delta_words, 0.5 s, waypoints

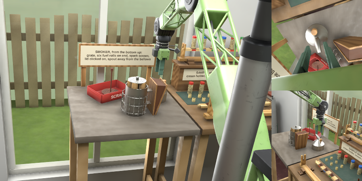R 168 533 1532, 0 100 0, 26 0 -97, 40. Base. Camera 681, 3 39 92, 100 -9 0

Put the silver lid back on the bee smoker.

R down 59 ccw 1
